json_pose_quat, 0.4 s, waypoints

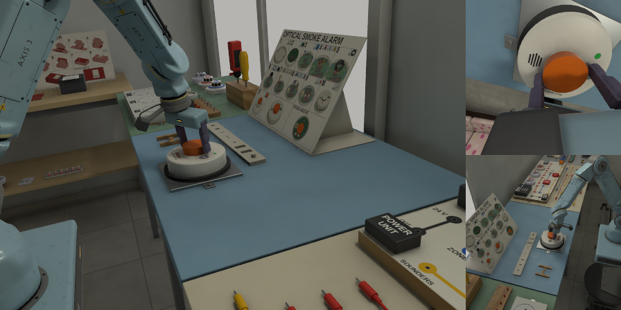R 460 246 69, 11 7 -99, 51 -86 -1, 64. Base. Camera 301 -621 384, 28 88 -38, 94 -34 -9
{"arm": {"position": [0.460, 0.246, 0.069], "rotation": [0.020, -0.963, -0.262, -0.061], "gripper": 0.064}, "base": [0.000, 0.000, 0.000]}

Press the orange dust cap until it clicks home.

{"arm": {"position": [0.470, 0.232, 0.084], "rotation": [0.011, -0.966, -0.257, -0.030]}}
